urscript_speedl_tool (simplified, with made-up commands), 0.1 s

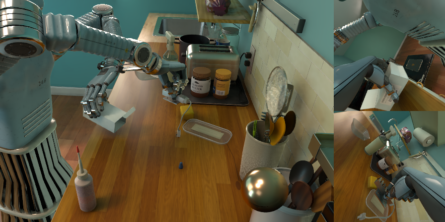R 45 457 834, 28 94 -20, 53 2 85, 0, tips 18 72 127, 16 105 128, 6 64 80, -10 64 58, -22 62 51. L -223 539 846, 22 93 -28, 43 16 89, 76, tips 16 -40 128, 25 -131 128, 6 -134 127, -11 -136 122, -27 -130 106. Camera 612, 1 54 84, 100 -3 0

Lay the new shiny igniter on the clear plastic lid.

right: speedl(in_tool([-0.089, 0.161, -0.028, -0.02, 0.01, -0.05]), a=5)
right: rq_move(255)
right: set_thumb([0.000, 0.000, 0.000])
right: set_index([0.000, 0.000, 0.000])
right: set_middle([0.000, 0.000, 0.000])
right: set_ring([0.000, 0.000, 0.000])
right: set_little([0.000, 0.000, 0.000])
left: speedl(in_tool([-0.095, -0.090, 0.042, -0.05, -0.18, -0.12]), a=5)
left: rq_move(110)
left: set_thumb([0.000, 0.000, 0.000])
left: set_index([0.000, 0.000, 0.000])
left: set_middle([0.000, 0.000, 0.000])
left: set_ring([0.000, 0.000, 0.000])
left: set_little([0.000, 0.000, 0.000])
